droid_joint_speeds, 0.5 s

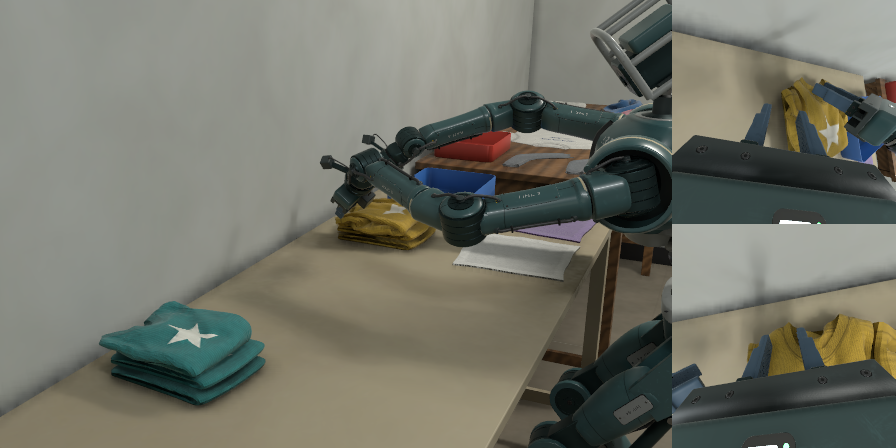R joints 100 6 -120 50 -85 35 46, 737 -40 96, 65 22 -73, 14 -98 -16, 36. L joints 75 26 -64 63 84 -54 17, 692 88 117, 49 -56 -66, -33 -83 46, 36. Torso joints 280. Base. Camera -105 1815 676, 41 -86 -30, -90 -43 0

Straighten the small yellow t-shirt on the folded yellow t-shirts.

[-0.04, -0.06, 0.02, -0.11, 0.03, 0.03, -0.06, 0.61, 0.00, 0.00, 0.00, 0.00, 0.00, 0.00, 0.00, 0.67, 0.000, 0.000, 0.000, 0.000]
